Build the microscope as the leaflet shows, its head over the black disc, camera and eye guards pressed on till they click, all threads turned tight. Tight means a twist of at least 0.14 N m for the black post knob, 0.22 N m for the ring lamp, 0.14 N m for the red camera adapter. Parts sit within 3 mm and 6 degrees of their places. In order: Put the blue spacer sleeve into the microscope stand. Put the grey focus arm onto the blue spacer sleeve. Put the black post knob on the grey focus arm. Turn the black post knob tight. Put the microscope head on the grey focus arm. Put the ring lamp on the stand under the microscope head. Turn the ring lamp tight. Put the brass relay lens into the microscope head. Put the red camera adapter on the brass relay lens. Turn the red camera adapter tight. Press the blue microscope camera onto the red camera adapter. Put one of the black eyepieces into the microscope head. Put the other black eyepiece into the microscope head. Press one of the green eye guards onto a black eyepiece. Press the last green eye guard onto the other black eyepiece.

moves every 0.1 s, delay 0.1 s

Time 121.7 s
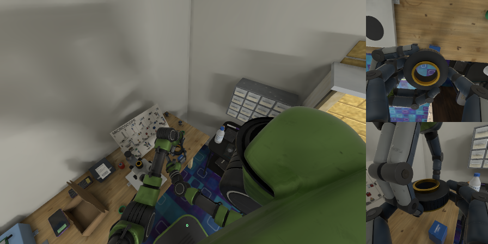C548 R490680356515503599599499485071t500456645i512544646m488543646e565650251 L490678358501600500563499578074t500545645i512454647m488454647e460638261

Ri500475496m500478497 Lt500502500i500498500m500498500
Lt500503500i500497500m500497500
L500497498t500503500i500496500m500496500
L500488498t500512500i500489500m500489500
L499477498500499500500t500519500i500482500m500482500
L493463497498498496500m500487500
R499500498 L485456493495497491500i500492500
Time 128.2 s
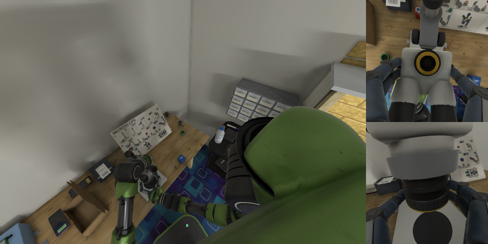C548 R444705322441500581581502559071t500456645i512544646m488543646e557654265 L443671323472593523563500578086t500550645i512447647m488447647e448656219

R500493499
R500493499500499500500
R501494500501494500500
R501496501501488500500
R501496502501483501500
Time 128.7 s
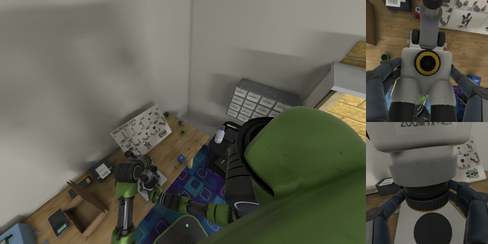C548 R444703322438500578578502562071t500456645i512544646m488543646e558654262 L443671323472593523563500578086t500550645i512447647m488447647e448656219

R501496502501480501500
R501497502501478500500
R501497502501476500500
R501497502500476499500
R501497503500476499500
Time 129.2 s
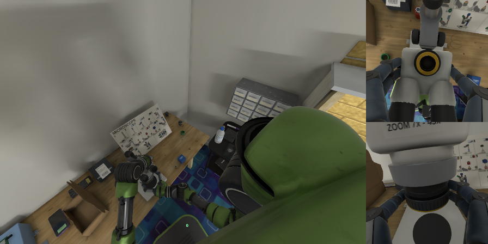C548 R444703322416499555555501584070t500456645i512543646m488543646e551655257 L443670323472593523562500578086t500550645i512447647m488447647e448656219

R501497503500476500500
R501497503501476500500
R501498503501479500500
R500501502
R500502501
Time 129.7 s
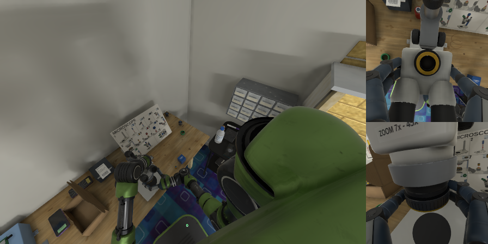C548 R445703322403501523523501597071t500456645i512544646m488543646e541656265 L443671323472593522562500578086t500550645i512447647m488447647e448656219

R500502500500499500500
hold
hold
R500502499500500500500t500518498i500484499m500487499
Rt500503500i500497500m500498500
Rt500499500i500501500m500501500
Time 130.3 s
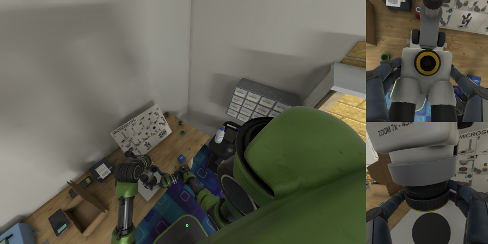C548 R444703323402500520520501598071t500455645i512544646m488543646e540657267 L443671323472593522562500578086t500550645i512447647m488447647e448656219

Rt500498500i500502500m500503500
Rt500497500i500503500m500504500
Rt500495500i500506500m500506500
R500499499t500493500i500506500m500506500
Rt500496500m500505500
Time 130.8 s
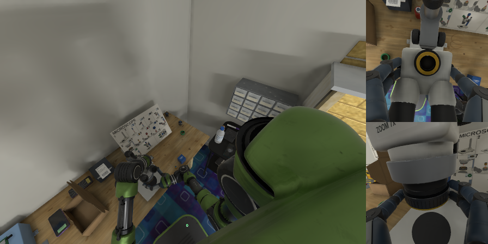C548 R444704322402500520520501598082t500450645i512549646m488548646e540657267 L443671323472593522562500578086t500550645i512447647m488447647e448656219

hold
hold
R500499499500502500500
R499499498500508500500
R499499497500515500500
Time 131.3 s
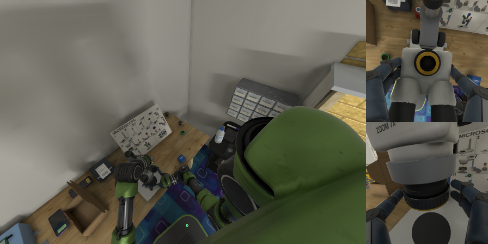C548 R444704323403500524524501597088t500447645i512552646m488552646e541656265 L443671323472593522562500578086t500550645i512447647m488447647e448656219

R499498496500519500500
R500498496500520500500
R500498496500519500500
R500498496500519500500
R499498496500519500500
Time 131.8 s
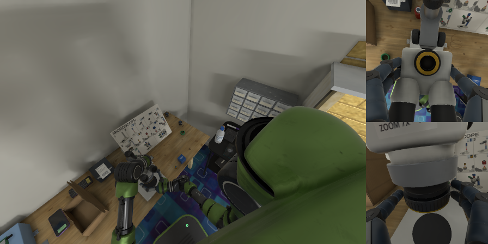C548 R444703322414500551551501586088t500447645i512552646m488552646e550655258 L443671323472593522562500578086t500550645i512447647m488447647e448656219

R499498496500520500500
R499498496500520500500
R499498497500519500500
R499499496500518499500
R499500495500516499500
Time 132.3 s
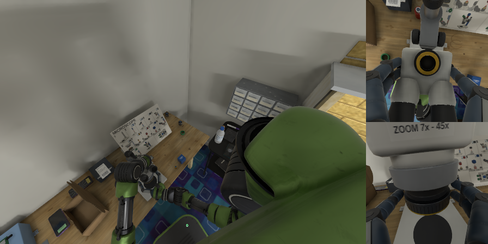C548 R443702322433500574574501567088t500447645i512552646m488552646e558654261 L443671323472593522562500578086t500550645i512447647m488447647e448656219

R495501489500511499500
R491501486
R486500496
R486499512m500497500
R498499523i500493501m500493501
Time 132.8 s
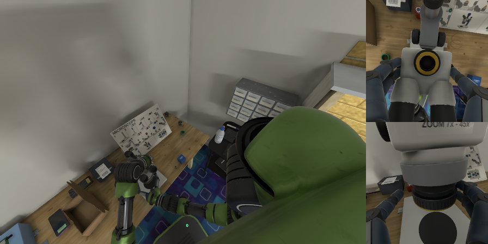C548 R440703321441501581581500559094t500447645i512558646m488559646e555655266 L442671323472593522563500578086t500550645i512447647m488447647e447656219

R515499523i500491501m500491501
R525500506i500495501
R528499489i500499500m500499500
R532499481t500502501i500501500m500501500
R534499482
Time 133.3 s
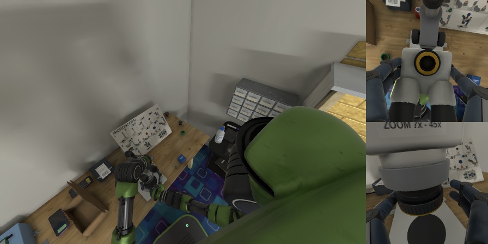C548 R449703322440501580580500560092t500441644i512551647m488551647e562653261 L443670323472593523562500578086t500550645i512447647m488447647e448656219

R512498478t500507501
R483498472t500510501i500501500m500501500
R460498466t500508501
R462500479t500501500
R478500505t500498500
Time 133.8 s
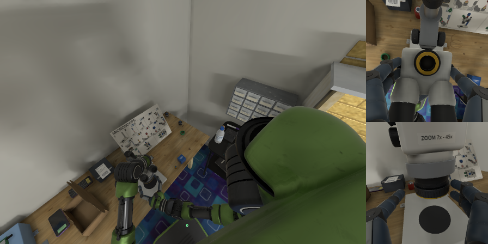C548 R443702311441501581581500559089t500449646i512554646m488556646e561654269 L443671323472593522562500578086t500550645i512447647m488447647e447656219

R488500527
R486500535499499500500i500493501m500491502
R491501533i500491502m500488502
R506501529i500490502m500487502
R521501516i500491501m500488501
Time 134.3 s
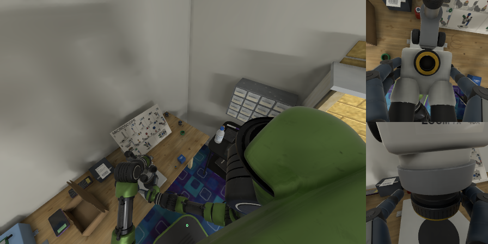C548 R440703324441501581581500559088t500447646i512552647m488552647e555655265 L443671323472593522563500578086t500550645i512447647m488447647e448656219

R527500497i500498500m500497500
R531499483i500502500m500502500
R537499481m500504500
R535499487t500506501
R522499494t500509501i500501499
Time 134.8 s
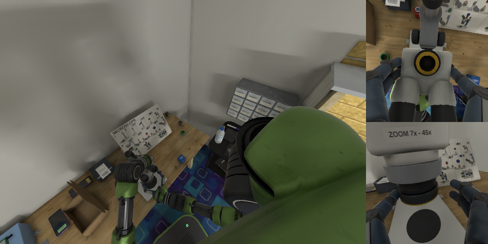C548 R454703320440502580580500560094t500440645i512551647m488551647e566651260 L443670323472593523562499578086t500550645i512447647m488447647e448656219

R509499499t500511501
Rt500511501
R500499501t500510501
Rt500510501
hold
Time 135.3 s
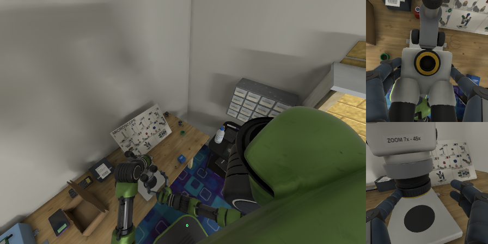C548 R456703319440502580580500560089t500446645i512552646m488551647e567651259 L443670324472593523562499578086t500550645i512447647m488447647e448656219

hold
R483498491t500508501
R466498478t500508501
R453498468
R461501479t500498500
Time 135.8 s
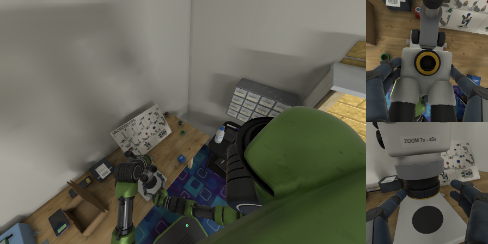C548 R446702313440501580580501560081t500454646i512552646m488551647e563653267 L443671323472593522563500578086t500550645i512447647m488447647e447656219

R478500506t500494500
R489500527i500497501
R486500535t500496500i500492502m500491502
R490501533i500490502m500488502
R506501529i500489502m500487502
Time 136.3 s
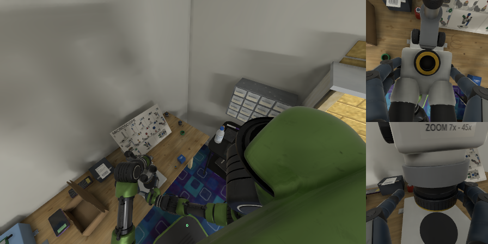C548 R439702322441501581581500559093t500448646i512556646m488558646e555655266 L442671323472593522563500578086t500550645i512447647m488447647e447656219

R521501516i500491501m500487501
R528500496i500498500m500497500
R531499483i500502500m500503500
R537500481t500503500
R525499481t500506500i500503500
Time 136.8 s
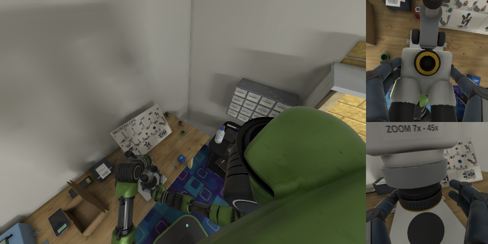C548 R450703321440502580580500560093t500440645i512550647m488550647e563652261 L443670323472593523562499578086t500550645i512447647m488447647e448656219

R497499475t500509500
R469498469t500510500
R458500469t500504500
R469500491t500499500
R485500518
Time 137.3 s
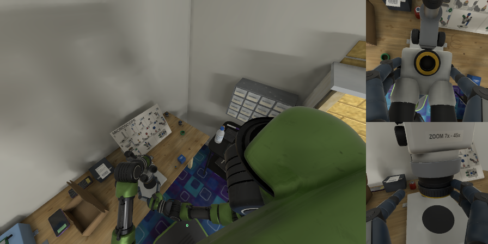C548 R442703311441501581581500559092t500449645i512558646m488559646e560654269 L443671323472593522563500578086t500550645i512447647m488447647e448656219

R488500533i500493501
R486501535i500490501m500489501
R498501531i500488501m500488501
R515501524i500488501m500487501
R526500506i500493501m500492501
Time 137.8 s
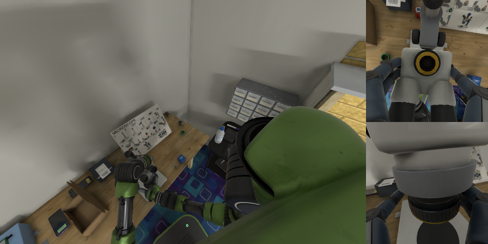C548 R441703325441501580580500559085t500448645i512550647m488550646e555655264 L443671323472593522563500578086t500550645i512447647m488447647e448656219

R529500488i500501500m500501500
R533499481t500501501i500504500m500504500
R535499481
R513499478t500507502
R483498472t500510502
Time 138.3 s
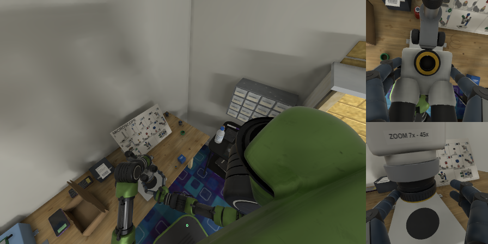C548 R453703319440502580580500560092t500443645i512551647m488551647e566651261 L443671323472593523562499578086t500550645i512447647m488447647e447656219

R460499467t500508501
R462500479t500502500
R478501505t500498499
R488500527
R486500535i500490501m500490501
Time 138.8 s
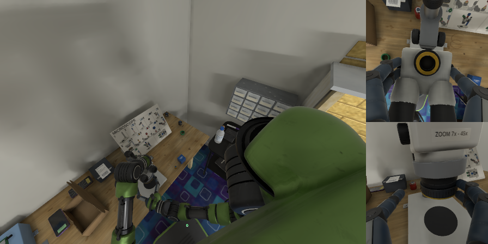C548 R441702316441501581581500559096t500448646i512561645m488561645e558654268 L442671323472593522563500578086t500550645i512447647m488447647e447656219

R491501533i500488502m500488502
R506501529i500487501m500487502
R522501516i500489501m500488502
R528500496i500498500m500497500
R531499483i500503500m500503500
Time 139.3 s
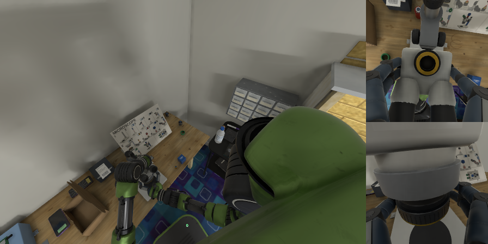C548 R445703325441501580580500559086t500444645i512548647m488548647e558654262 L443670323472593523563500578086t500550645i512447647m488447647e448656219

R536499481i500504500
R534499487t500506501i500503500
R522499493t500509502
Rt500511502
R503500500t500511501
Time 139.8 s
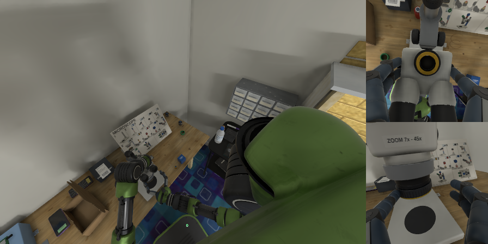C548 R455702320440502580580500560093t500442645i512551647m488551647e567651259 L443670324472593523562499578086t500550645i512447647m488447647e447656219

Rt500511501
Rt500512501
R493500495t500512501
R477499484t500513501
R461499472
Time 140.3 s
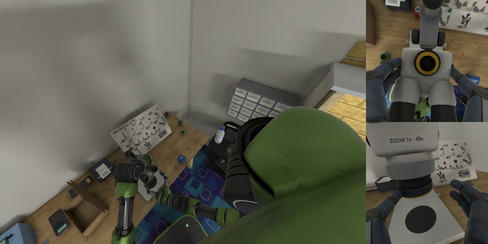C548 R453702318440501580580501560084t500450646i512551647m488551647e566651262 L443671324472593523562499578086t500550645i512447647m488447647e447656219

R456500470t500506500
R469500491t500495500
R485500517t500492500
R488500533i500493501
R485500535t500496499i500491501m500491501
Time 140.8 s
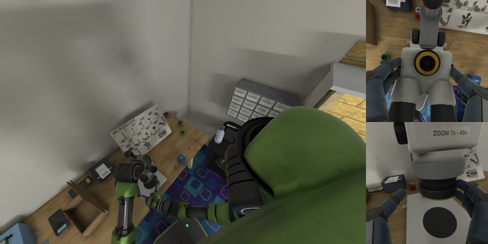C548 R441703317442501581581500558093t500449646i512559645m488559646e557654267 L442671324472593523562500578086t500550645i512447647m488447647e447656220

R495500532i500489502m500489501
R512499525i500489502m500490501
R525500506i500492501m500492501
R529500488i500500499m500501500
R533499481i500503500
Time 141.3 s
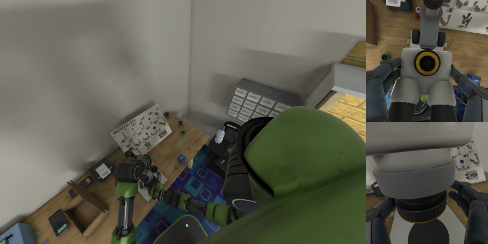C548 R446703324441501580580501559088t500443645i512548647m488548647e559654262 L443671323472593523563500578086t500550645i512447647m488447647e448656219

R535500481t500504501i500504500m500504500
R513500477t500507501
R485499471t500511502
R461499466t500509501
R462500479t500502500
